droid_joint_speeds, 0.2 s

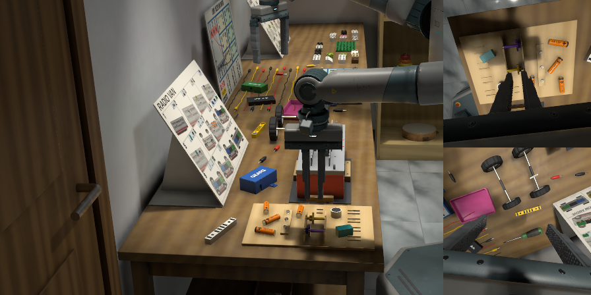R joints 116 52 -102 104 107 -95 105, 573 -321 258, 0 0 -100, 82 58 0, 128. L joints 95 52 -99 88 94 -85 -74, 654 392 93, 0 0 -100, 94 -33 0, 19. Torso joints 606. Base. Camera 1076 1739 760, -14 -92 -36, -98 18 -6

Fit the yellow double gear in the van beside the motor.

[0.00, 0.00, 0.00, 0.00, 0.00, 0.00, 0.00, 0.00, -0.06, -0.02, -0.01, -0.02, -0.03, 0.06, 0.00, 0.85, 0.000, 0.000, 0.000, 0.00]
